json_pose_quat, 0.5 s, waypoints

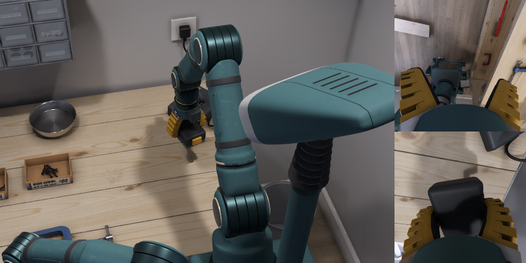R 89 -631 137, 0 1 -100, -95 -31 0, 65. L 528 -87 226, 0 0 -100, 0 -100 0, 87. Camera 370 641 1468, -17 -67 -72, -97 22 2
{"right": {"position": [0.089, -0.631, 0.137], "rotation": [0.002, -0.809, 0.588, 0.002], "gripper": 0.065}, "left": {"position": [0.528, -0.087, 0.226], "rotation": [0.000, 1.000, 0.000, 0.000], "gripper": 0.087}}

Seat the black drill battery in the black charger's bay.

{"right": {"position": [0.033, -0.741, 0.137], "rotation": [-0.001, -0.500, 0.866, 0.003], "gripper": 0.055}, "left": {"position": [0.528, -0.086, 0.226]}}
